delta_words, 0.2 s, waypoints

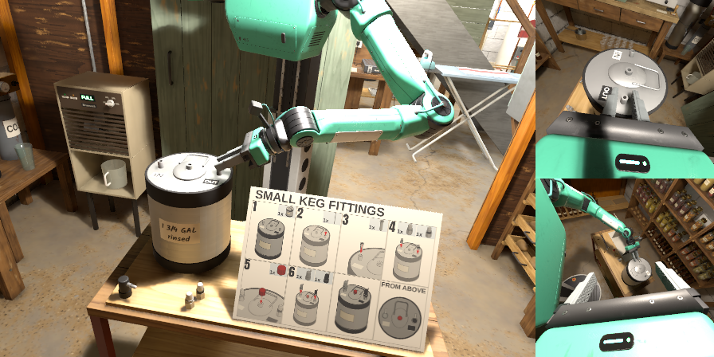R -164 -62 1096, 47 66 -59, -48 -37 -79, 110. L -81 396 758, -85 53 5, 6 -1 100, 24. Base. Camera 687, 4 49 87, 100 -8 0

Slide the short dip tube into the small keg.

R right 0 L right 12 up 11 tipnear 1 ccw 1 tipright 1
